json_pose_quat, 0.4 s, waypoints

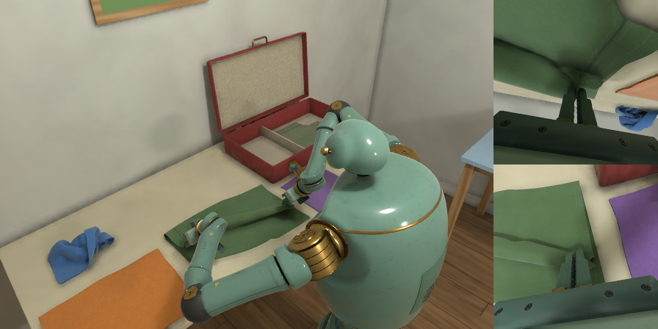R 440 -130 66, 57 -7 -82, -13 -99 0, 4. L 602 227 53, 71 -8 -70, 13 99 1, 6. Base. Camera -220 790 1037, 56 -60 -57, -75 -66 -4
{"right": {"position": [0.440, -0.130, 0.066], "rotation": [0.020, 0.952, -0.061, 0.299], "gripper": 0.004}, "left": {"position": [0.602, 0.227, 0.053], "rotation": [0.386, 0.059, 0.920, -0.021], "gripper": 0.006}, "base": [0.000, 0.000, 0.000]}

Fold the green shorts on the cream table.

{"right": {"position": [0.418, -0.128, 0.050], "rotation": [0.022, 0.953, -0.061, 0.296], "gripper": 0.000}, "left": {"position": [0.590, 0.230, 0.046], "rotation": [0.386, 0.058, 0.921, -0.020]}}
